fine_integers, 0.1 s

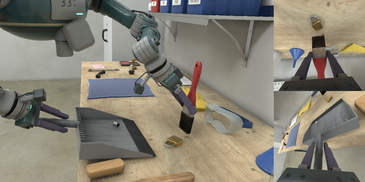R 160 -74 80, 10 81 -58, 44 -56 -70, 30. L 442 168 124, 39 50 -77, -79 61 0, 50. Camera 680 -494 399, -51 80 -32, 84 55 3
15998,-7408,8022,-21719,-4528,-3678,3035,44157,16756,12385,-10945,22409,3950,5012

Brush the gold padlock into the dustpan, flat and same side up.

15816,-7540,8115,-21615,-4624,-3690,0,44117,17204,11364,-11425,21948,4328,4074
